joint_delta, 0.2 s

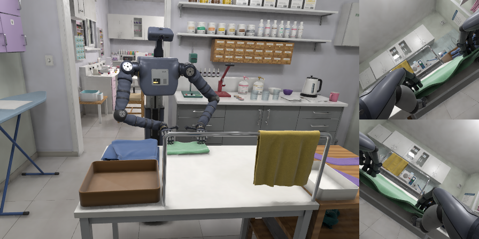R joints 29 14 -102 92 -60 -95 109, 429 16 12, 79 0 -62, 62 -4 78, 21, tips 15 27 124, 21 63 126, 4 64 125, -12 63 122, -28 64 109. L joints -4 48 -49 101 -102 -37 140, 461 193 12, 74 -27 -62, -59 18 -79, 24, tips 16 -25 124, 21 -66 125, 4 -64 126, -12 -62 122, -28 -66 109. Torso joints 741. Base. Camera 1730 -333 614, -91 28 -31, 28 96 4

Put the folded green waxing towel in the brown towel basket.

R500500500500500500500492t500504500i500494500m500495500r500494500l500495500 L500500500500500500500492t499497500i500504500m500506500r500506500l500505500 B500500500
